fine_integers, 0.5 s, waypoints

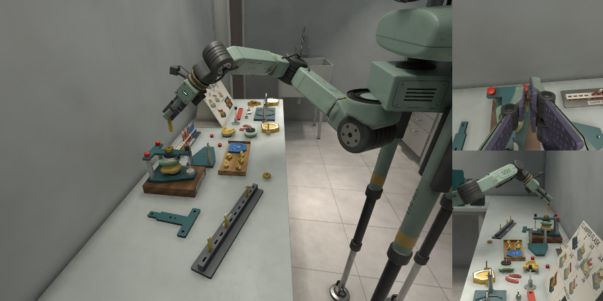R 820 42 251, 74 0 -67, 0 -100 -1, 6. Base. Camera 427 691 503, 26 -84 -48, -96 -27 -5
82014,4210,25141,-28666,134,-12665,564,0,0,0

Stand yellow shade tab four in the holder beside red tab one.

89009,-6111,24998,-29495,12507,-13149,30,1,-8,-1
